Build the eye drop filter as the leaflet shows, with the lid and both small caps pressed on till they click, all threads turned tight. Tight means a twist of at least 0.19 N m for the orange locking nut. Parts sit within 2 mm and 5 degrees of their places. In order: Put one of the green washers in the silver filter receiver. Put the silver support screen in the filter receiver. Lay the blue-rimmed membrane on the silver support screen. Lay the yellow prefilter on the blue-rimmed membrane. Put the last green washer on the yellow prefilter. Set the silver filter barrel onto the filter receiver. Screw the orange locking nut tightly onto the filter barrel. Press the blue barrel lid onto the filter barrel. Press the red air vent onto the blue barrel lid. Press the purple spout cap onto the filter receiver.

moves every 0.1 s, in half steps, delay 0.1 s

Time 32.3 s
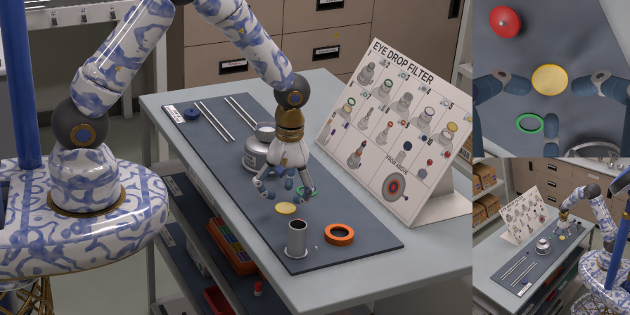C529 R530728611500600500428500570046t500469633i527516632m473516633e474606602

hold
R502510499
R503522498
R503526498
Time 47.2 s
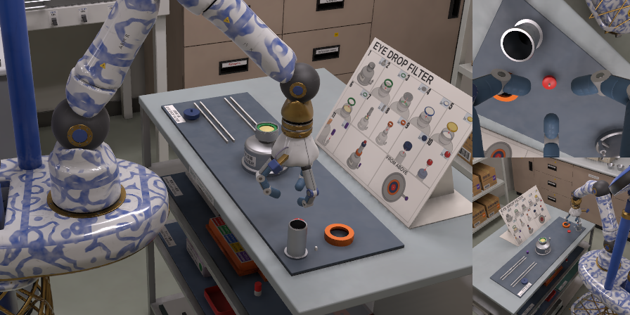C529 R532711579500600500449500586047t500468632i527515633m473516633e467601592

R509506438
R506502464
R500500486
hold
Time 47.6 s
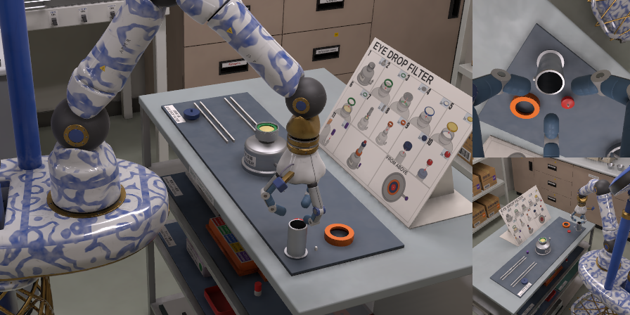C529 R534712570500600500450500587047t500468632i527515633m473516633e469602588

R500500500
hold
R500508500
R502522499
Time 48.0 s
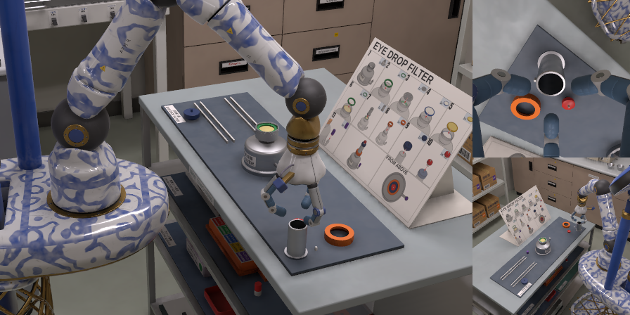C529 R533713570500600500450500587047t500468632i527515633m473516633e469602589

R501532497
R502532499501500502500
R500528500
R500526500
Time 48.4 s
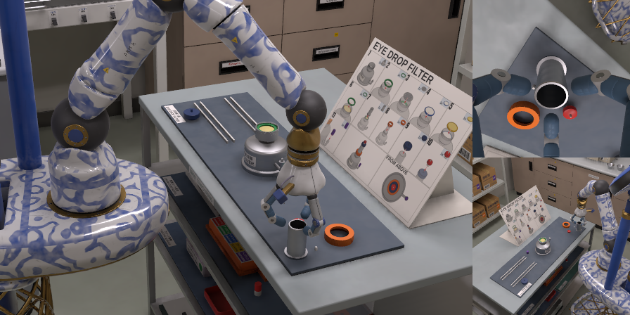C529 R534719569499600500450500587047t500468632i527515633m473516633e473605588

R500520500
hold
hold
hold
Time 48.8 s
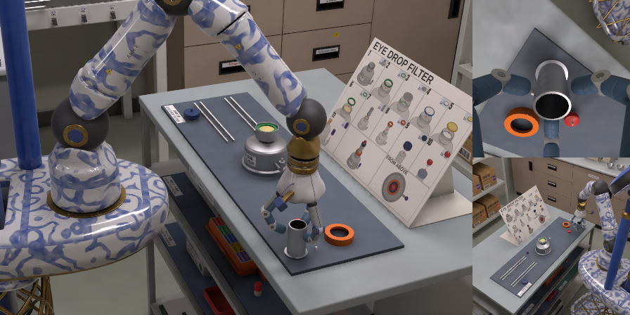C529 R534722569500600500450500587047t500468632i527515633m473516633e475606588

hold
Rt500502500i497498499m502499499
Rt500504500i495497499m504498499
Ri495498500m504497500
Ri496498500m504497500
Rt500506500i496498500m504497500
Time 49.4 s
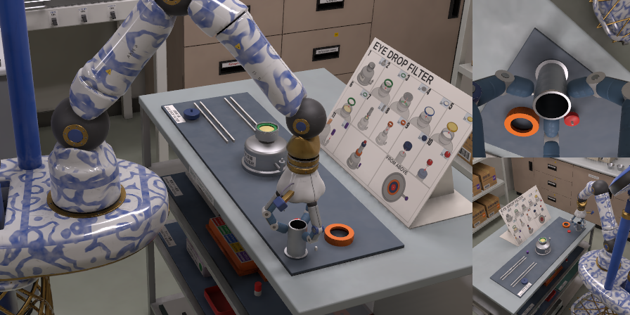C529 R534722569500600500450500587038t500472632i522513633m476513633e474606588

Rt500505500i501500500m504498500
Rt500504500i501500500m500501500
Rt500500499i496498498m504498498
Rt500503497i490495495m508495495
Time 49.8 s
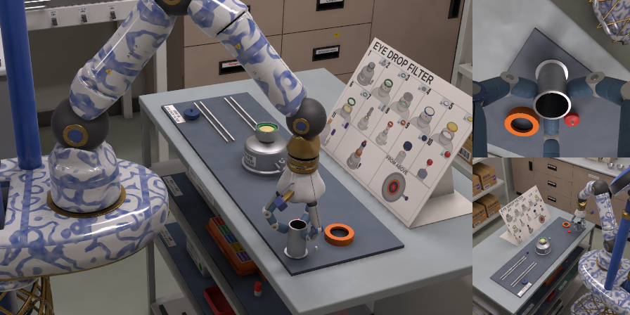C529 R534722569500600500450500587035t500476633i523513633m478513633e474606588

Rt500505497i488494494m511493494
R500498500
R500484500t500506497
R499466503
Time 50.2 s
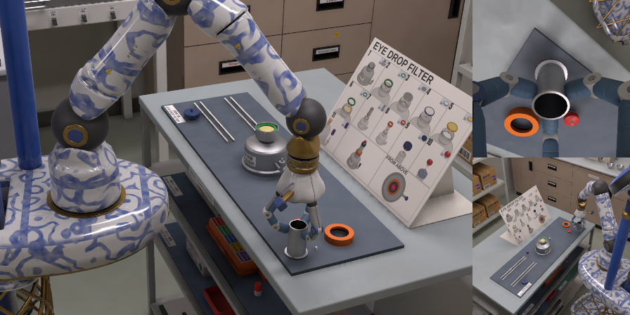C529 R534721569500600500450500587032t500476632i521511632m478511632e474605588

R496448517500496500500
R494440536500492500500i489494494m512495494
R490450567500490500500t500507496i488494493m513494493
R486464596500488500500t500508495i487493492m514494492e464482537
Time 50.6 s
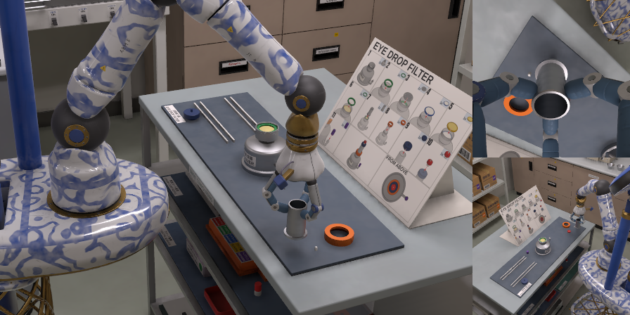C529 R533710577500600500446500584032t500476632i521511632m479511632e466601591

R485470608500488500500
R485472608500488500500t500508496
R486472607500488500500
R485472608501488502500
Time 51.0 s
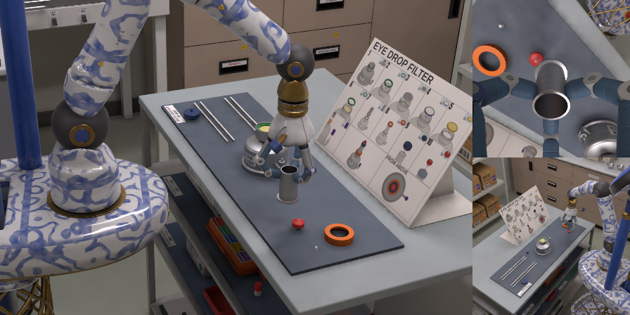C529 R529704601500600499439501579032t500476632i521511632m479512632e459598598

R485470608501490502500
R485470608501490502500
R486472607502488499500
R485472608502488499500
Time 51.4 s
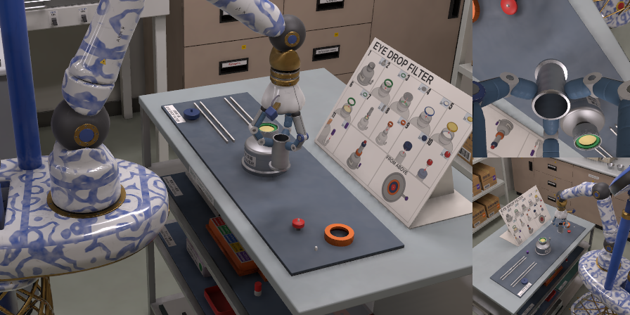C529 R526698624500600499432501574032t500476632i521511632m479512632e456597603

R485472608501488502500
R486472607501490502500
R486472603502490499500
R487474593502490499500
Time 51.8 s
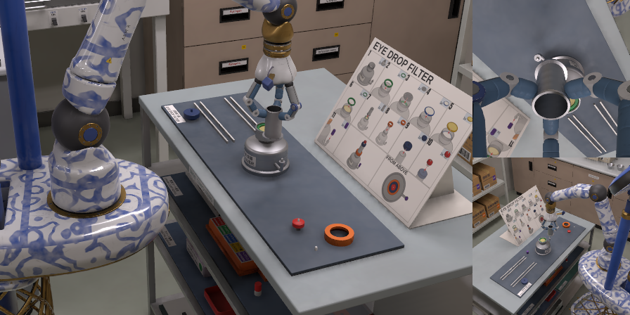C529 R522692647500600499427501568032t500476632i521511632m479512632e457598609

R489480570500492500500
R495488545500494500500
R498492523i486494492e498502513
R498496508e496500509
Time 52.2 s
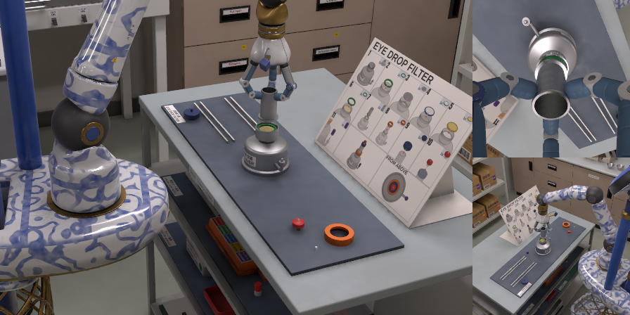C529 R521689658500600499424501565032t500476632i521511632m479512632e457600613

R499498503503500501500
hold
hold
hold
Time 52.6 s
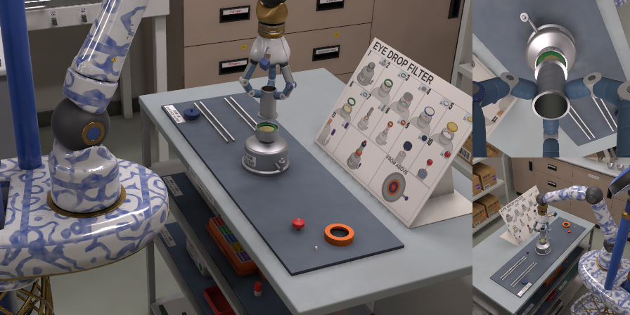C529 R521689658500600500424500565032t500476632i521512632m479512632e457600613

R500512500
R502526499
R502528499
R499522498
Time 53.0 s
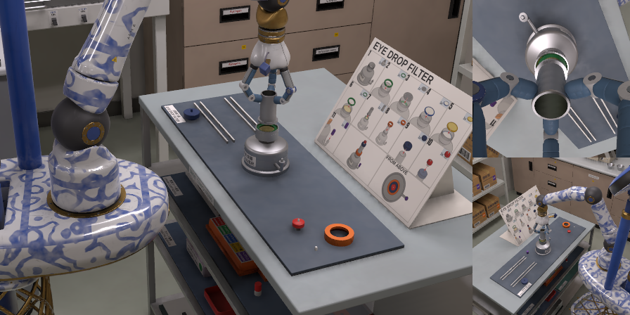C529 R521694658500600500424500565032t500476632i521512632m479512632e458601614

R499520498
R500518500
R500510500
hold
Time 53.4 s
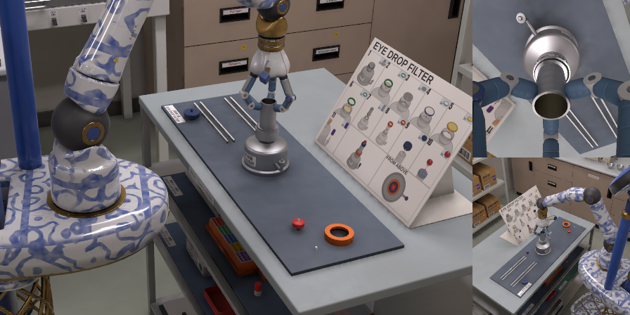C529 R521697658500600500424500565032t500476632i521512632m479512632e459601615

hold
hold
Ri487495493
Rt500502502i491497500m508496499
Rt500488512i509507514m491506513
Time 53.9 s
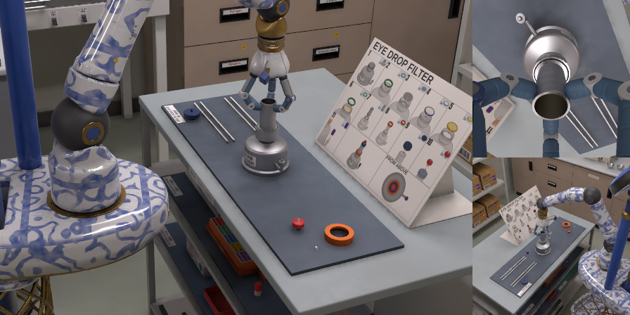C529 R521697658500600500424500565032t500476632i521512632m478512633e459601615

R500502500t500463517i534520517m467520517
R500504500t500448511i546526510m455527511
Rt500459502m466520502
hold
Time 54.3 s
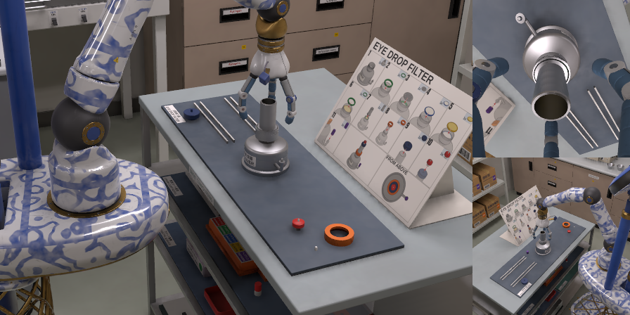C529 R521697658500600500424500565129t500426649i562536649m438536649e459601615

Rt500492498i509505498m491505498
hold
hold
hold
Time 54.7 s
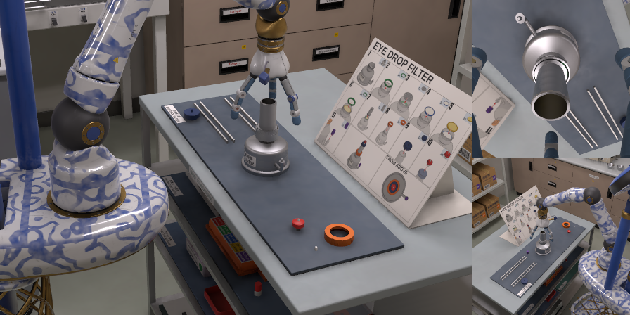C529 R521697658500600500424500565142t500418647i571541647m429541647e459601615

R500480500500498500500t500508500i496498500m504497500
R503458493500496500500t500513500i491495500m509495500
R512444474500492500500t500512500i490494500m509495499
R525442449500488500500t500508500i491495499m508495499
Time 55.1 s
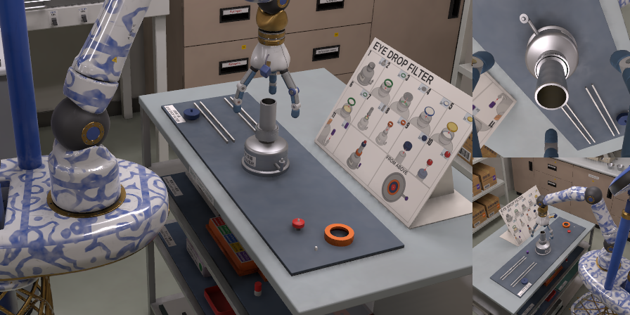C529 R522690656500600500422500562126t500430647i562536647m438536647e458600612

R535464424500488500500t500505500i491495500m509495500
R543494410498490501500t500504500i491494500m510494500
R545520406498490501500t500505500i490494500m510494500
R545536406499490498500t500506500i490494500m509495500
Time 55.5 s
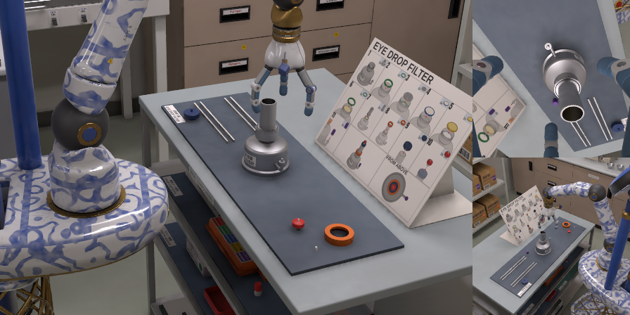C529 R530687638500600500417500556104t500437647i551529647m449529647e459599606

R543548410499490498500t500507500i490495500m510494500
R539554415500488500500t500508500i490494500m510494500
R540556416500488500500t500508500i496498500m508495500
R539556415499490498500t500508500i496498500m504498500
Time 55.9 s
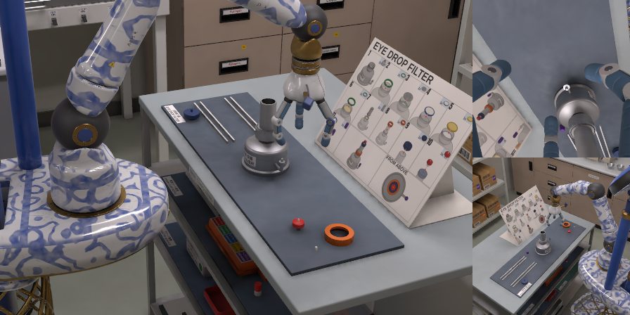C529 R540698619499600500412499548081t500446647i540523647m460523647e467602602

R540556416499490498500t500508500i497498500m503499500
R540556416499490498500t500504500e545528482
R540556416499490498500t500505500
R539554415499490498500t500504499i494497499m506496499
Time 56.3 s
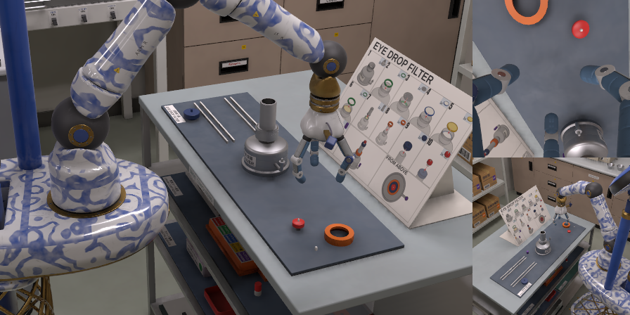C529 R549712599500600500409500541071t500455647i537521647m463522647e477608597

R539552419499490498500t500515497i482490495m518489495
R535548427499492498500t500503499i497498499m503498499
R525536445499494498500t500497501i506504501m493504501
R517524463499496498500e518518472
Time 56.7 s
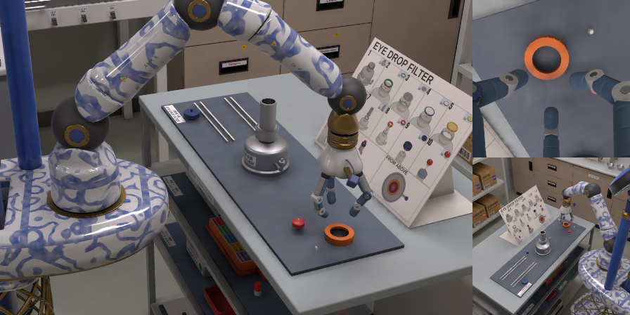C529 R556721586500600500407500536058t500460646i531518645m469518646e486615590

R508512483e509510480
hold
hold
Ri501500500
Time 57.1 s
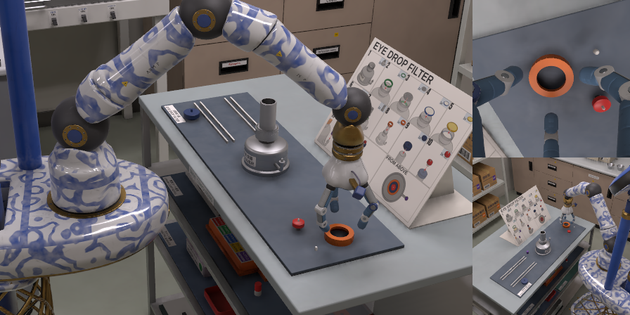C529 R557723584500600500406500535070t500457647i536522646m463521646e487616588

R500500500
R502510499
R501522497
R501528497e512512485
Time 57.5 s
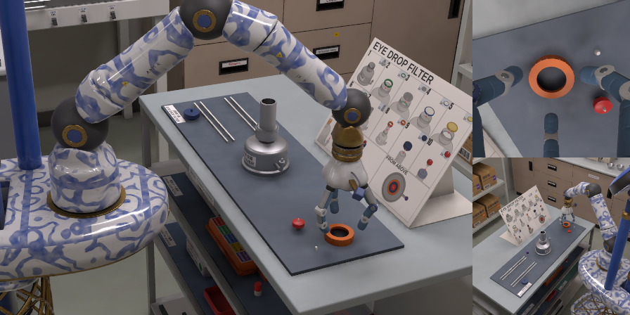C529 R557725584501600500406501535070t500457647i537521646m463522646e488617587

R500526500e511512484
R502522499500500500500
R500518500
R500510500
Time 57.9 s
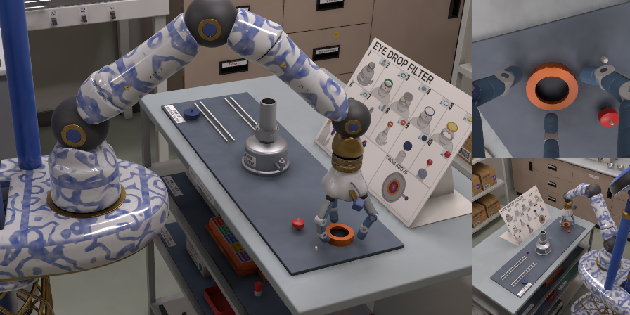C529 R557730583500600500406500535070t500457647i537521646m463522646e490620585

hold
R500500500
hold
Rt500503500i498499500m502499500
Rt500505500i496498500m504498500
Rt500505500
Rt500505500i496498500m504498500
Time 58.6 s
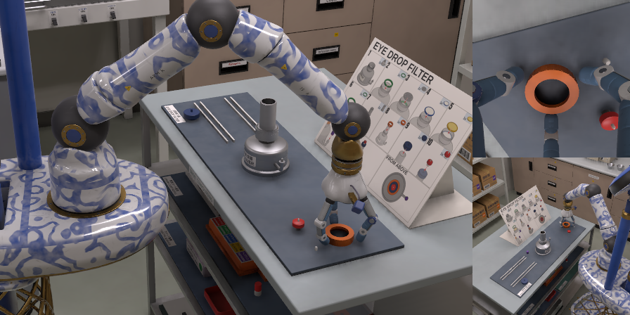C529 R557730583500600500406500535064t500460647i535520646m465520647e490620585

Rt500505500i496497500m504497500
Rt500506500i496497500m504497500
Rt500501500i496498500m500499500
Rt500508497i490495497m510494497
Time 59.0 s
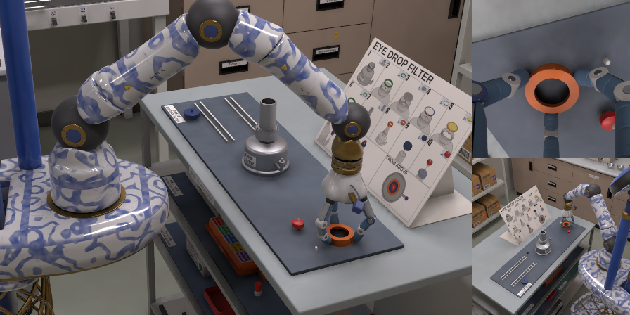C529 R557730583500600500406500535057t500465647i532518647m468519647e490620585

Rt500517494i480489492m521488492
Rt500523491i473484487m529484487
R498498501i474484488
R500484500500498500500
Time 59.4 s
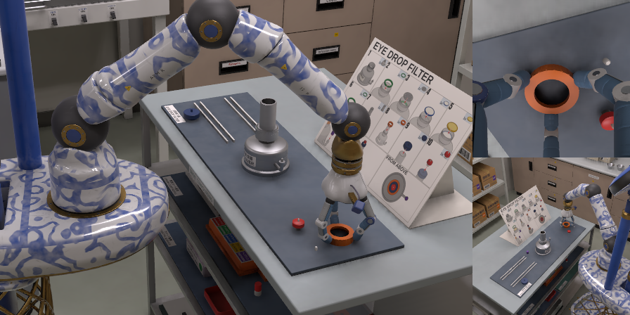C529 R557730583500600500406500535053t500467646i530517646m469518646e490620585

R499468503500496500500
R495450508500488500500
R490442518501480502500
R480442543501472502500e468468498
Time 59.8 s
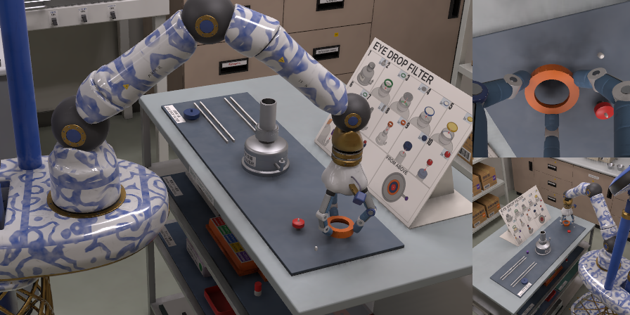C529 R556721585500600500404500527053t500467646i530517646m469519646e486615585

R469448568500468500500e462464507
R461448581500464500500
R458448587498464501500i474486488m526482487
R458450587499464503500
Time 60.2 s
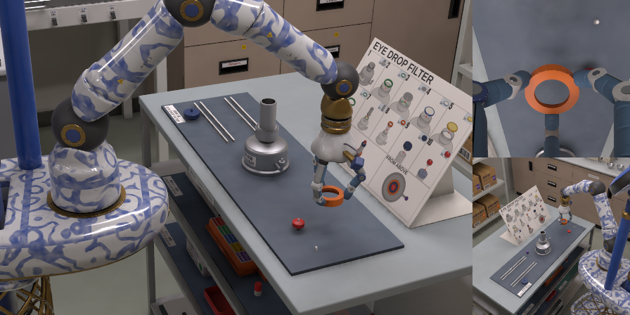C529 R549711599501600500400501505053t500467646i530517646m469519646e477607589

R459450586501464502500
R459448586501464502500
R459448586501466502500
R459450586501466502500
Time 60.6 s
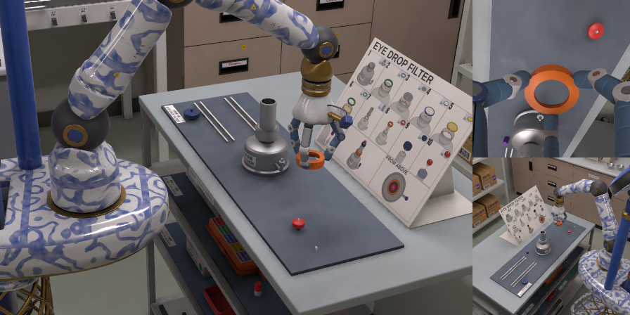C529 R540700618500600499402500478053t500467646i529518646m469518646e469602594

R462452583501464502500
R465458573501462502500
R469464564500464500500
R468464569500470500500
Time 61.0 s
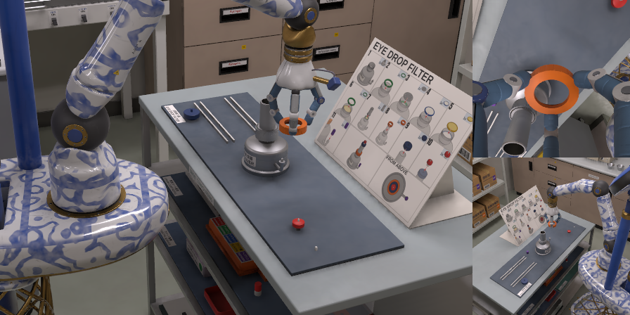C529 R532689636500600499413500450053t500467646i529518646m469518646e467601592

R462460580501474502500
R462460583501474502500i475484489m527484488
R465464576501476502500
R473474559501480502500
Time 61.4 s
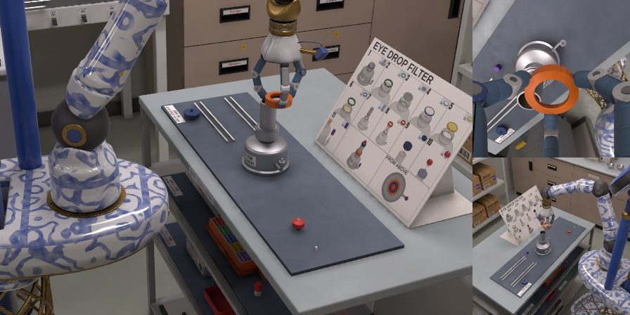C529 R524682651500600500423500436053t500467646i529517646m469518646e467601596

R482484539500486500500
R490492518
R495496508500498500500
hold
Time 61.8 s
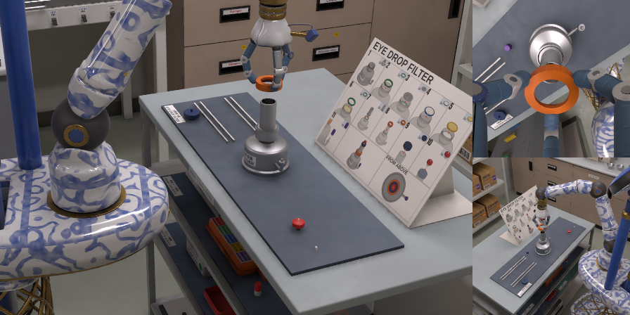C529 R521679658500600499428500430053t500467646i530517646m469518646e468602598

hold
hold
R502516499
R501532497
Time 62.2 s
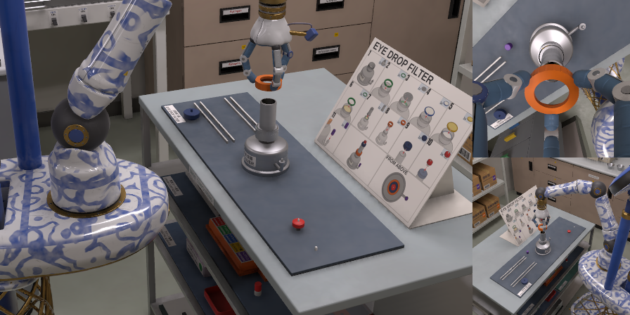C529 R521680659500600499429500430053t500467646i530517646m469518646e468602598

R501536497
R502534499
R502528499
R500524500
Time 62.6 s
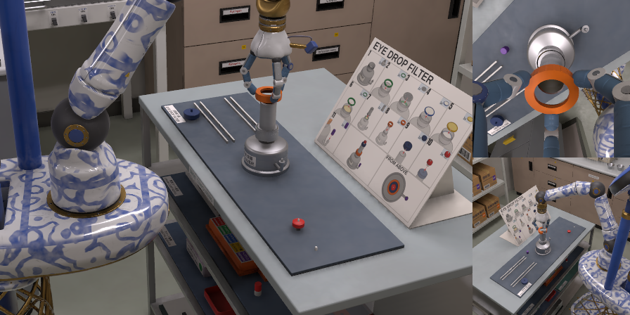C529 R521687658500600499429499430053t500467646i530517646m469518646e470603598

R500522500
R500520500
R499512498i474486489m527482487
hold
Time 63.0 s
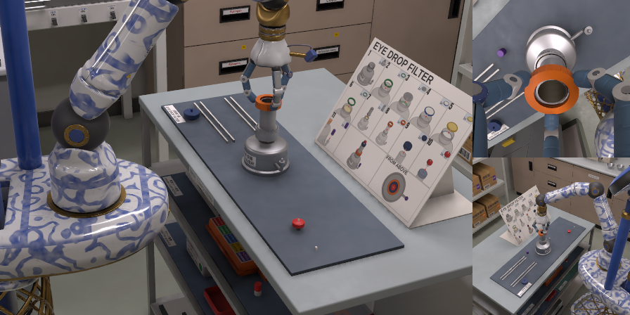C529 R521691658500600499429499430053t500467646i529517646m469518646e472604598

hold
hold
R500514500t500520493i476486490m525484489
R500530500t500518494i479487491m523485490
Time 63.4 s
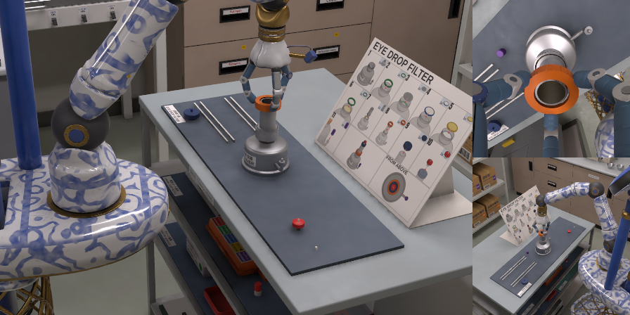C529 R521692658500600499429500430053t500467646i529518646m469518646e472604598

R500544500t500516495i481488493m521486492
R500550500t500515495i482489493m520487492
R500542500i483490494m519488493
R500532500t500514495m518488493
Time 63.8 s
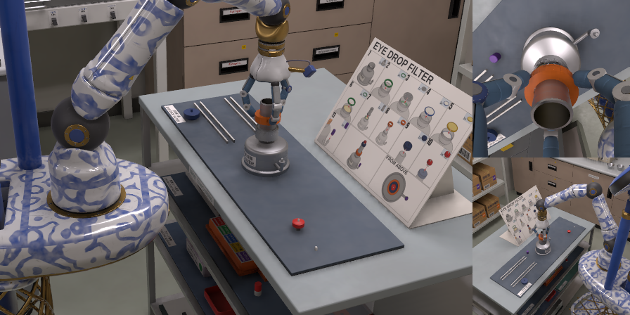C529 R521703658500600499429499430053t500466646i530517646m469518646e475607599

R499522498t500514496i484491495
R500516500502506499500m517489494
R500508500502544499500
R499504498501588502500i485491495
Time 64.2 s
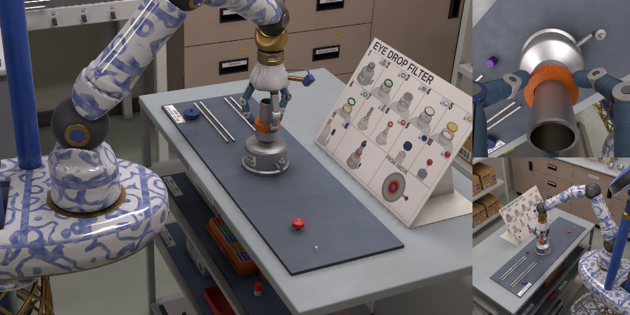C529 R521705658500600500420500440054t500466646i530517646m469518646e476607600

R499506498501608502500t500514496
R500504500500612500500i485492495
R500504500500614500500
R502504499500614500500
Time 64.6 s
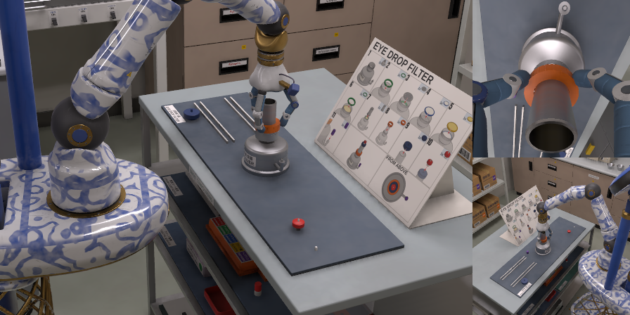C529 R521705658500600500403500526054t500466646i530517646m469518646e472605604

R502504499500614500500
R502504499501614502500
R502504499501612502500
R502504499500612500500
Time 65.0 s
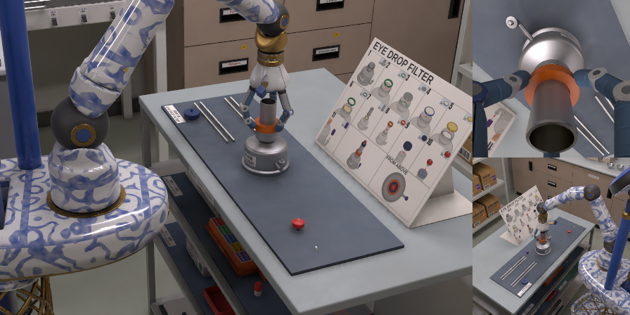C529 R521705658500600501444499583054t500467646i530517646m469519646e469604608

R502504499500614500500
R502504499500614500500
R502504499501614502500
R503504498501614502500
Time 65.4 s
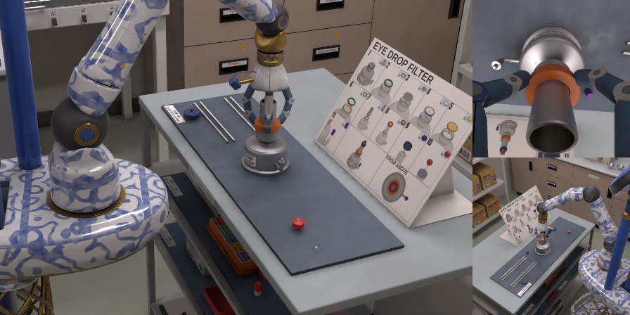C529 R521706658500600500533500594054t500467646i531517646m470519646e466603612

R503504498500612500500t500513496i483492495m515487494
R503504498500612500500
R503504498502614499500
R503504498500614500500
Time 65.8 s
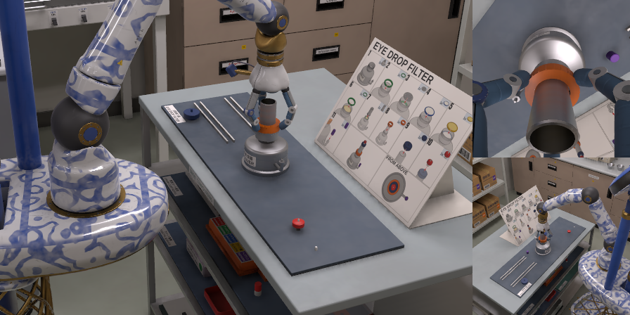C529 R521706658500600500587500549054t500466646i531517646m470518646e463603615

R503504498500614500500
R503504498500614500500
R504502495500614500500
R504504495500614500500
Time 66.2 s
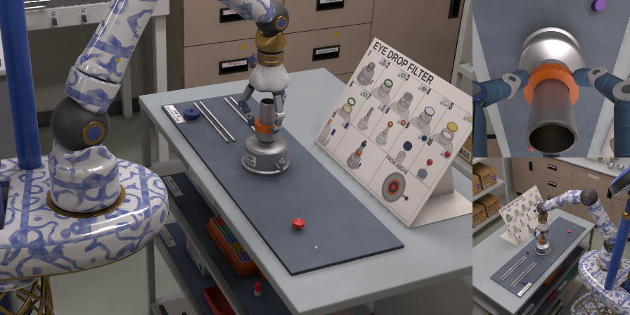C529 R521706658500600500595500469054t500465646i531516646m470517646e461603619

R502504496500612500500i483495495m514489495
R502504496500612500500
R502504496500614500500
R502504496500614500500
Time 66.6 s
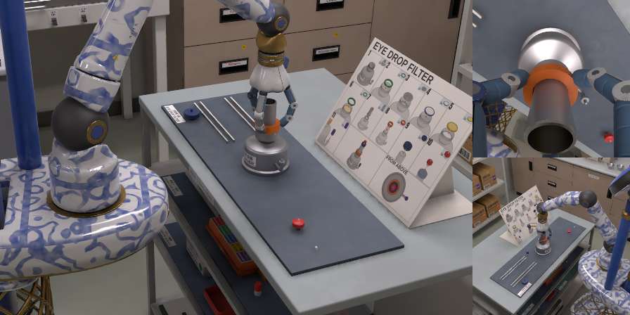C529 R521706658500600501532501405054t500464646i529517646m469516646e459604623

R502504496498614501500
R502504496498612501500
R502504496498612501500i487494496
R500504496500614500500
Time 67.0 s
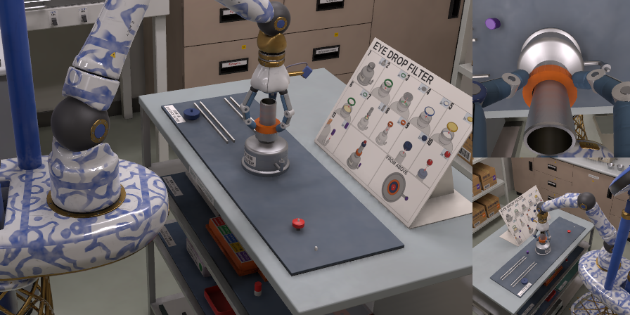C529 R521706658499600500462500407054t500465646i528517645m467516646e456605627

R501504497500614500500
R501504497498606501500i488492496m518491494e484510531
R501502497498568501500
hold
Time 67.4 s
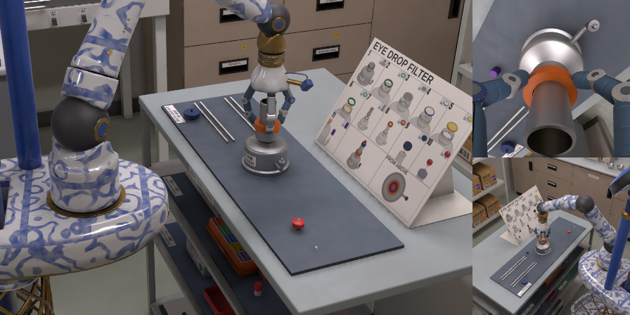C529 R521706658500600500412500453054t500465646i528517646m467517646e453606632

hold
hold
Rt500507498i494496498m509495497
R502504496500498500500t500499500i499500500m500500501e497506511
R502504496500494500500i501500500m499500500e495508515
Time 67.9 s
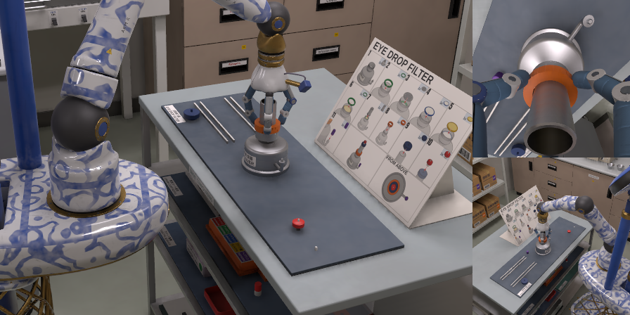C529 R521706658500600500411500454055t500465646i528518646m466517646e453606632

R502502499498484501500t500498500i502501500m500501500e498506508
R500500500498448501500t500498500i503501500m500501500
R500500500500412500500t500498500m500501500
R500500500502394499500
